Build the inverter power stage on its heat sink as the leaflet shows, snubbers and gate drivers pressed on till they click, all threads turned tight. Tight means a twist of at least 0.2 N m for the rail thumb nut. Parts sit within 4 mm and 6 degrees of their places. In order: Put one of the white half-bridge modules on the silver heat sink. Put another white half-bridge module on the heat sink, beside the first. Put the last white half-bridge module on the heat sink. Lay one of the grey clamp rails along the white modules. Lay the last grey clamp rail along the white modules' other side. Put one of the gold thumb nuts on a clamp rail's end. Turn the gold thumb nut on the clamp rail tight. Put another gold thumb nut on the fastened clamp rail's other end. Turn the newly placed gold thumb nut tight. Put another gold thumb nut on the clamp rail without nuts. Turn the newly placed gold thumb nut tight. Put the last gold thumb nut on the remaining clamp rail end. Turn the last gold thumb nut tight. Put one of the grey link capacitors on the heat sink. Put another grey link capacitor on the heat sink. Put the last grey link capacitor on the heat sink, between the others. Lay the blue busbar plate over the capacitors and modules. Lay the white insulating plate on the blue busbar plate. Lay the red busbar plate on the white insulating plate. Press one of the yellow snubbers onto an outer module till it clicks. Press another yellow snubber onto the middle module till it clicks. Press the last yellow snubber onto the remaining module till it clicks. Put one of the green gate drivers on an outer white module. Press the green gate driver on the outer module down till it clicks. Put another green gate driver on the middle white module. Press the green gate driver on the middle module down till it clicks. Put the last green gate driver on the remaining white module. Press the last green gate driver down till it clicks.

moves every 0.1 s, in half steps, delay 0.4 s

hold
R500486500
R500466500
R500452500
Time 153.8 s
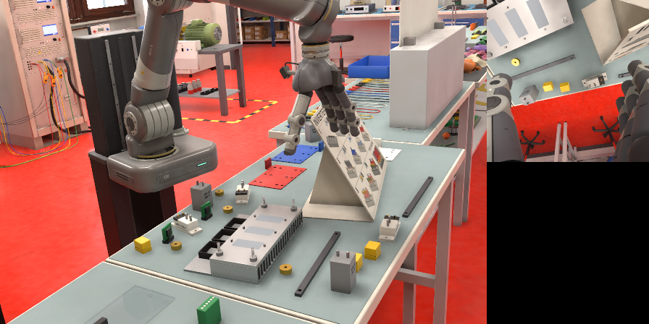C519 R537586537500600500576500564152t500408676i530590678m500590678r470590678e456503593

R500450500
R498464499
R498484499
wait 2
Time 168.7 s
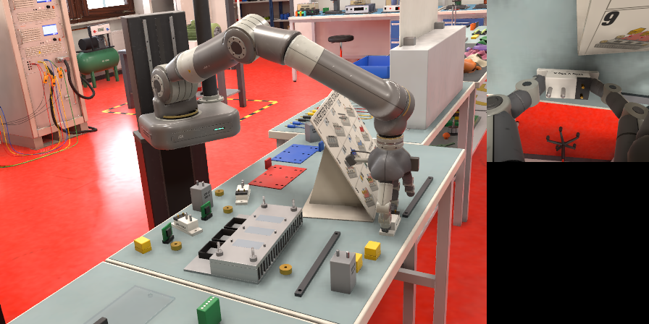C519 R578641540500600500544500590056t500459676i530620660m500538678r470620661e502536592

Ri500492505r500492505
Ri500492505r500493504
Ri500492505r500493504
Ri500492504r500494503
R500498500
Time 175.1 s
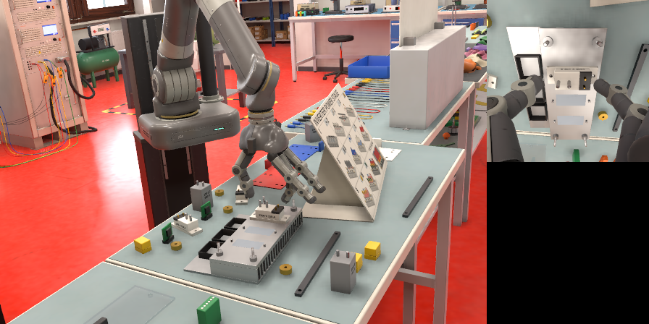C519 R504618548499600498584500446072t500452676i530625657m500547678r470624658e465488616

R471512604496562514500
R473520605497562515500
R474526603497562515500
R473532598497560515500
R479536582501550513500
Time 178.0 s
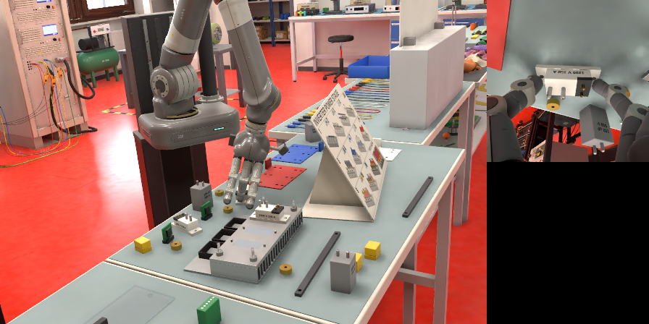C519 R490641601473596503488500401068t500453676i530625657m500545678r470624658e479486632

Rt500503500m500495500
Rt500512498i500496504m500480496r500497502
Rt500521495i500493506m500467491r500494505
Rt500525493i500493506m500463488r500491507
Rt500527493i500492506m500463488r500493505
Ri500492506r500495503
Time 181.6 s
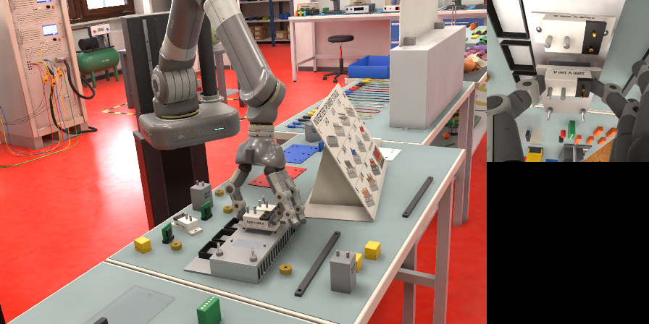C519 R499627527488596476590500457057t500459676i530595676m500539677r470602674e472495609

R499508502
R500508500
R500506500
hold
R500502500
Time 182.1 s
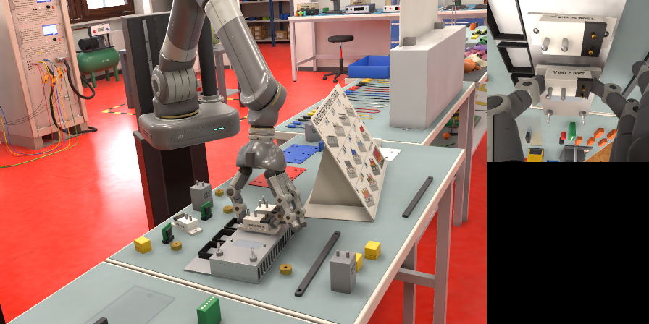C519 R499629527488596476590500456057t500459676i530595676m500539677r470602674e473496607

R500502500
hold
Rt500520495m500472493r500504497
Rt500507499m500490499r500502499
Rt500499500m500501500r500501500
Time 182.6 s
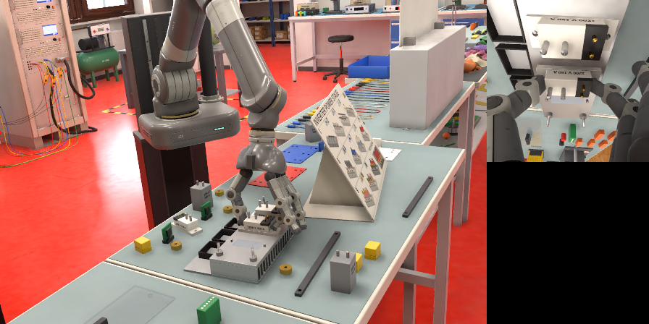C519 R499630527488596477590501456057t500459676i530595676m500539677r470602674e473497607

R500504500t500498500m500502500
Rt500496500m500503500
Rt500496500m500504500r500499500
R500502500i500505497m500505501r500504498
Rm500506501r500505497
Rm500506501
Rm500506501r500501499
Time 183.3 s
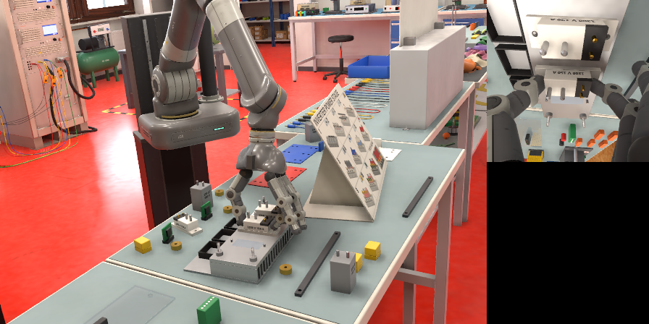C519 R499630527488596476590500456060t500456676i530595676m500540677r470602674e473497607

Ri500501500
Rm500505501r500499501
R500496500r500501500
R501474498m500505501
R500452500500504500500t500498500i500506497m500506500r500504497
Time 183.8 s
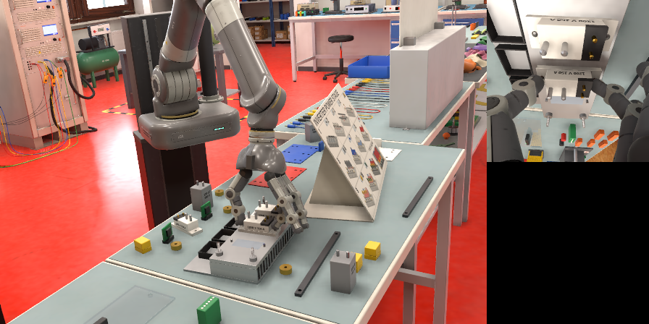C519 R499630527488596476590500456066t500454676i530600673m500543677r470606671e473497607

R487442508501526498500i500513492m500501500r500511492
R477446516504550498500t500498500i500518488m500499500r500510493
R471462519504568498500i500516489
R466482523505578496500r500510492
R463492523505582496500i500506495r500509492
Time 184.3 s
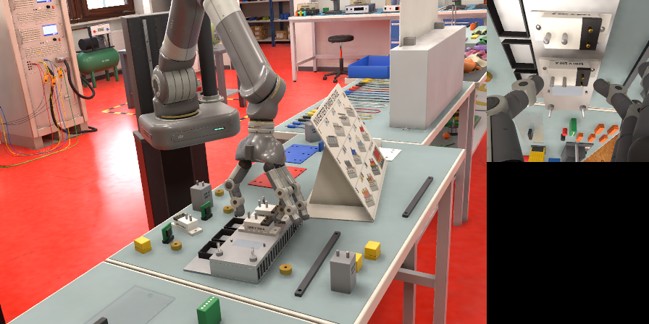C519 R498622528487597478586500448073t500453676i530606670m500549678r470608670e471493611

R462496525503582495500r500505495
R462498525503580495500i500502498r500505496
R462500525502580494500
R460502524500580493500r500505496
R462504525499580494500r500504496
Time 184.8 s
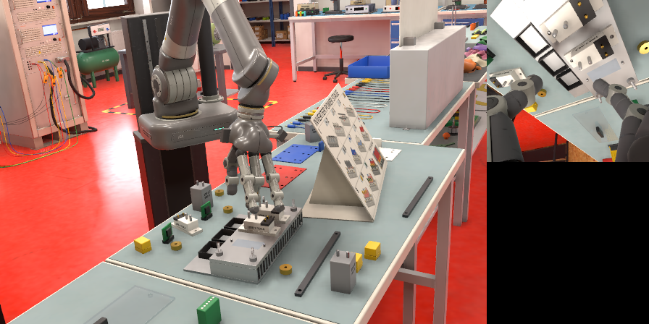C519 R488616534480598494529500404072t500452676i530623658m500547678r470620661e472492614

R462504525499580494500r500502498
R462506525499580494500
R459506525496580495500
R461506526495580497500
R462508528495580497500
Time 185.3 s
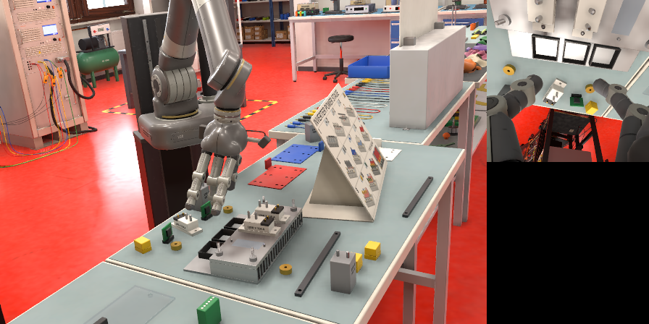C519 R477617542487599507452500412072t500452676i530624657m500547678r470624657e469490615

R462510528495580497500
R461510526494580498500
R461512526494580501500
R462514528494580501500
R463516526493580503500
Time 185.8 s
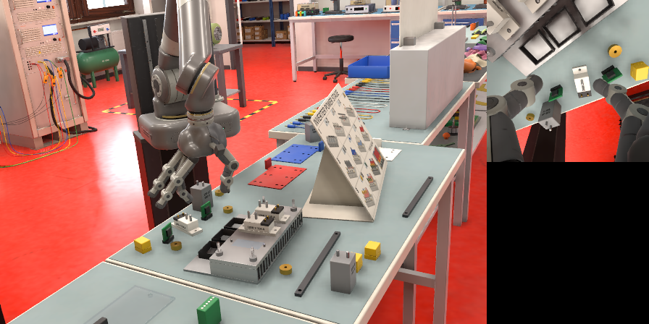C519 R467619549498600508404501473072t500452676i530624657m500547678r470625657e466487619

R463520526495578504500
R466522525495572504500
R472526520496558502500
R481526514498540503500
R491516506499520502500
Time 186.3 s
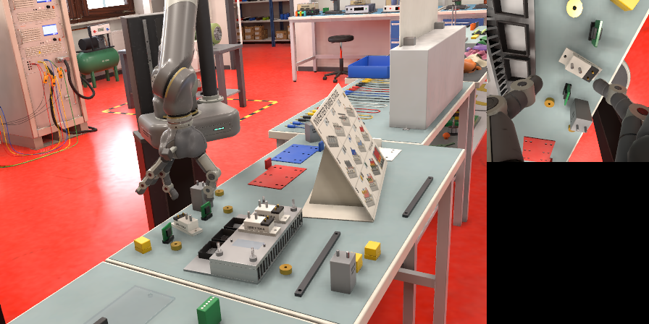C519 R456623556501600502413500549072t500452676i530624657m500547678r470625657e465485624

hold
hold
R500500500
R500506500502500501500t500501500m500499500
R500528500
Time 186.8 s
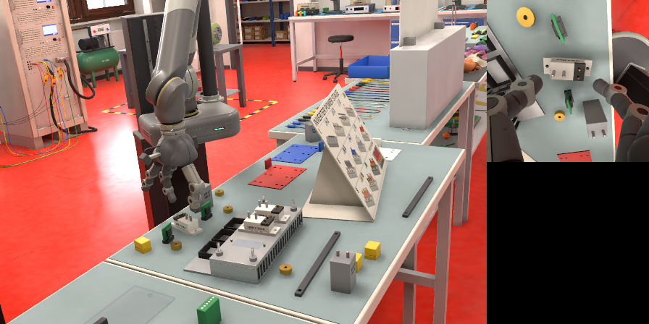C519 R452628559501600500433500575072t500452676i530624657m500547678r470625657e467485624

R501552498499500502500
R501560498499500502500m500499500
R500550500
R498528499
hold
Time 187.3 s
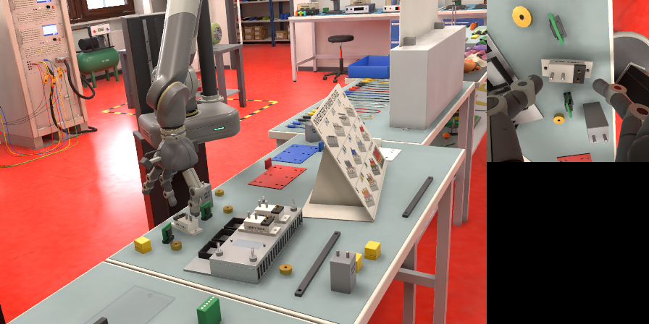C519 R452634559500600500433499574071t500452676i530624657m500547678r470625657e469488619

hold
Rt500504500m500496500
Rt500505500m500495500
Rt500505500m500499500
Rt500505500
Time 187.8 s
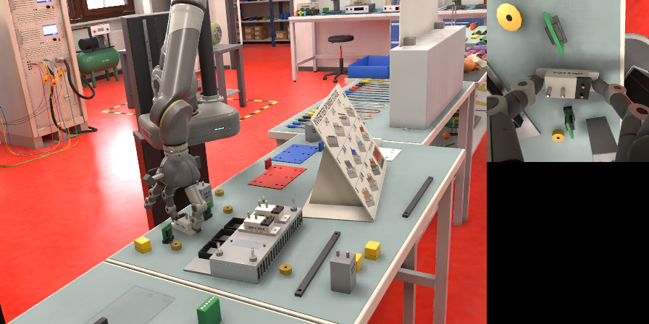C519 R452641559499600500433499575071t500452676i530624657m500546678r470625657e471492613

Rt500506499i500498502m500491498r500498502
Rt500506499i500495505m500488498r500494505
Rt500507499i500493506m500487498
Rt500508498m500488498r500495504
Rt500510498m500487498r500494504
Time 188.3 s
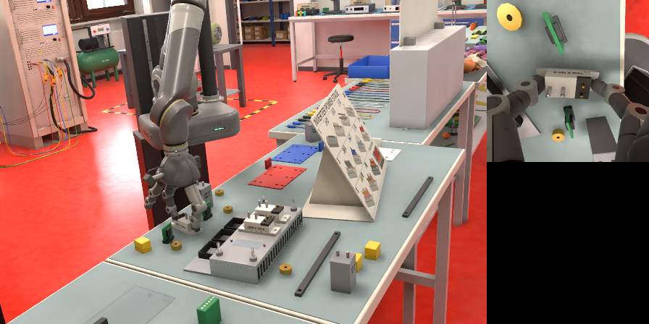C519 R452641559499600500433499575061t500458676i530624657m500542678r470624657e471492613

Rt500511498i500496503m500486497r500494505
Ri500496503m500484497r500494504
Rt500512498i500496503m500483497r500495503
Ri500496502m500482497
R500496500t500513498i500497502m500481496r500497502
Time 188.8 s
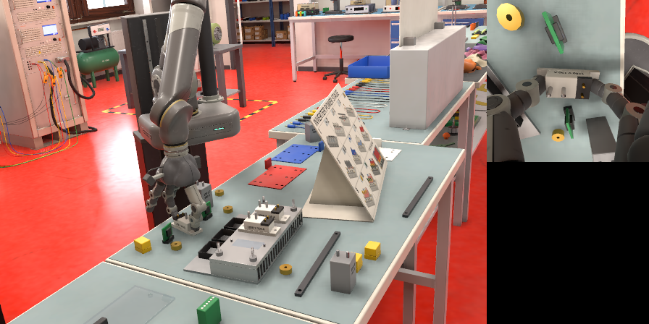C519 R452642559499600500433500575057t500459676i530617664m500539678r470615665e471492613

R504472498500492500500t500514497i500496503m500479495
R508448491500480500500i500496503m500478495r500497502
R519438479500456500500t500515497m500477495r500497502
R528444466500430500500t500516497m500475494r500497502
R532456459500418500500
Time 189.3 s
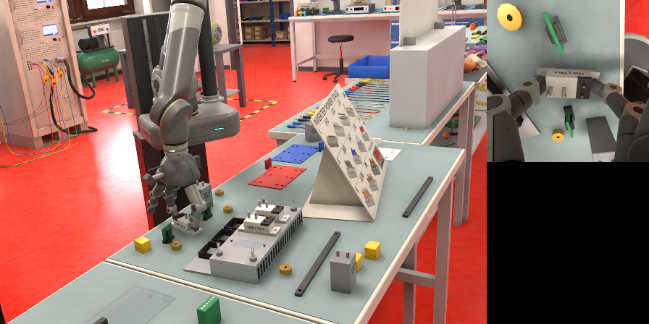C519 R452639559499600500432499573056t500460676i530611668m500539678r470609669e470491615

R532466459500414500500t500518496i500498501m500473493r500497501
R534474460500414500500
R534478460500414500500t500519495i500497501m500471492r500497501
R534482460501414498500t500520495i500497502m500470491r500498502
R534484460501414498500i500495502m500469491r500498502
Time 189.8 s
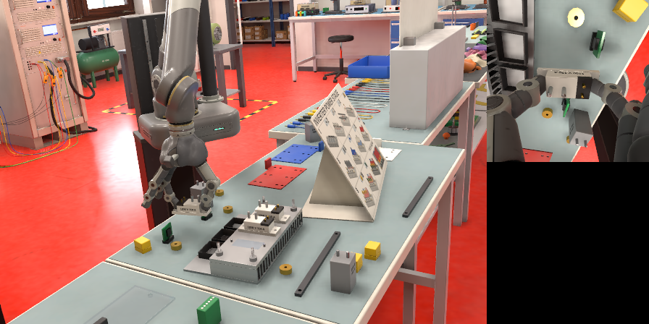C519 R459625550499600500401499516056t500460676i530607670m500539678r470605671e466487620

R532488459500414500500t500521494i500495502m500467490r500497502
R534490460500414500500
R534490460500414500500t500523494i500497501m500465489r500497501
R532492459499414497500i500498502m500464489r500497501
R532494459499416497500t500524494i500497502m500463488r500497501
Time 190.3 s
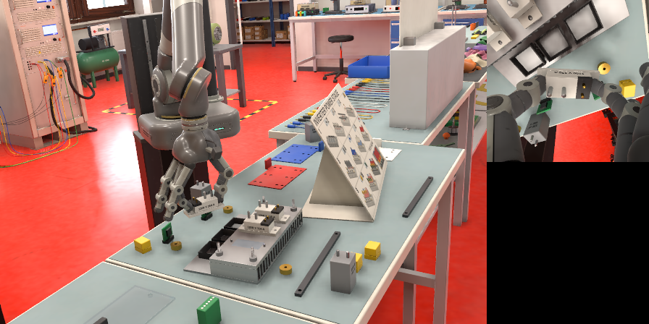C519 R469621539499600500422499437055t500460676i530600673m500539678r470601673e464489615

R533496462500416500500
R534500460500414500500i500497501r500498501
R534502460498414499500
R532504459498414499500
R534506460500414500500
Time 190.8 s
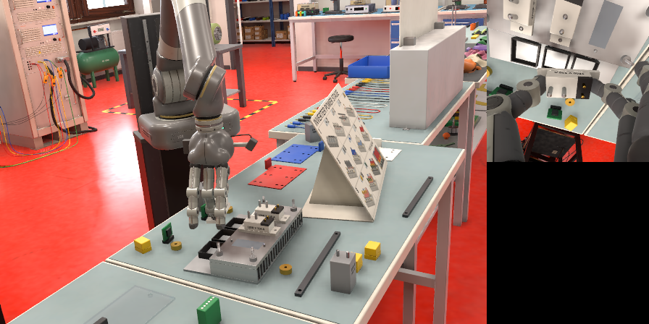C519 R478619527500600500495500400055t500461676i530597675m500539678r470597675e462493607

R533512462500416500500
R530520462498420499500
R522528471498440499500
R517532482500462500500
R507522493500482500500
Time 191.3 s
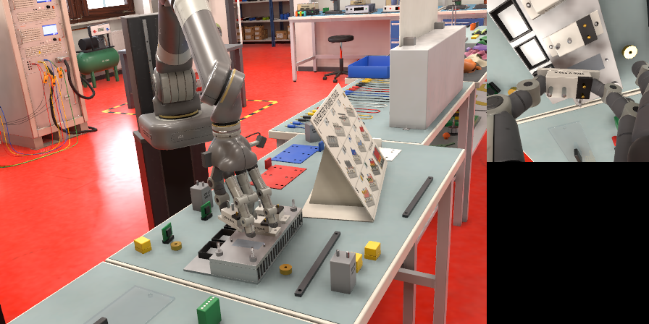C519 R488621516500600500571500430055t500461676i530595676m500539678r470595676e460501596

R501506498498494499500
hold
hold
hold
hold
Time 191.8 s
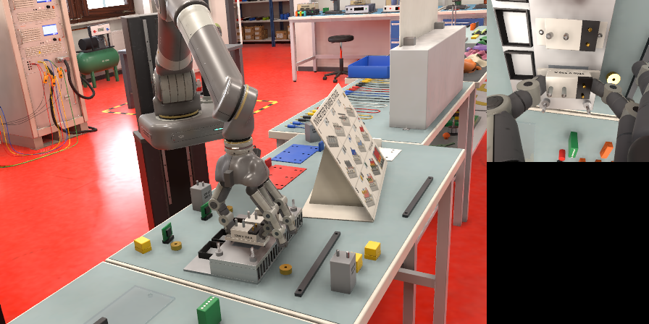C519 R492627512500600500590500457055t500461676i530595676m500539678r470595676e460507590

R499500502
R499504502501500498500
R499506502
R500508500
R500508500
R500506500
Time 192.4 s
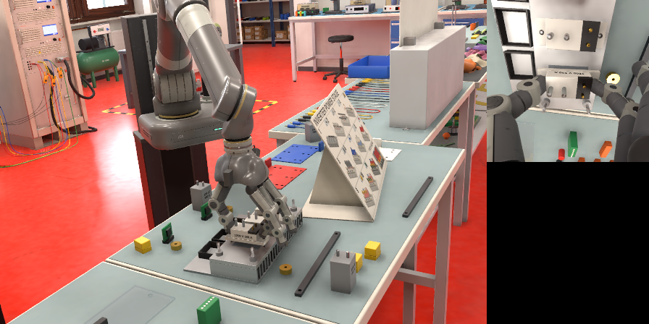C519 R492627512501600500590499457055t500461676i530595676m500539678r470595676e460507590

R500506500
R500506500
R500506500
hold
hold
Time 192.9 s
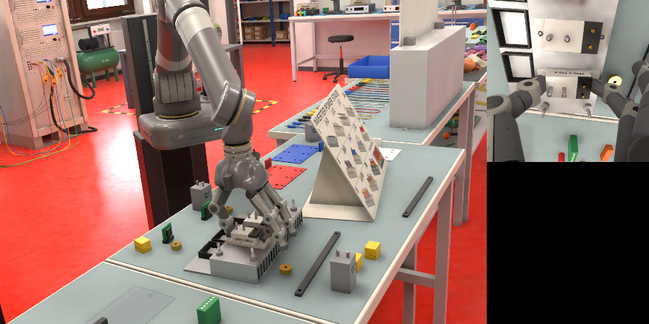C519 R492630512501600501590499457055t500461676i530595676m500539678r470595676e460508589

R500500500
hold
hold
hold
R500498500
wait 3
R500500500t500517496m500473493
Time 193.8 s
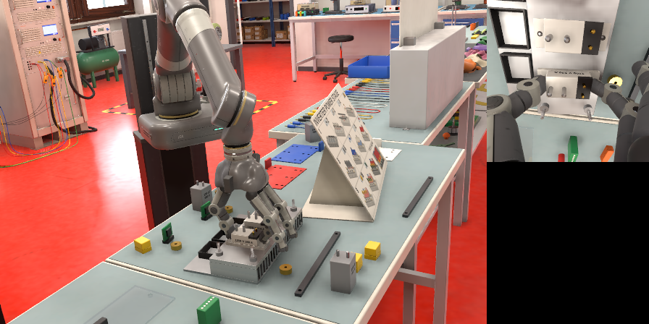C519 R492630512501600500590499457055t500461676i530595676m500539678r470595676e460508589

R500502500t500505499m500492499
R500504500t500499500m500501500
R500504500502500501500t500498500m500502500
Rt500497500m500503500
Rt500495500i500502499m500504500r500502499
R499504502t500495500i500515492r500515492
Ri500517491m500504500r500517491
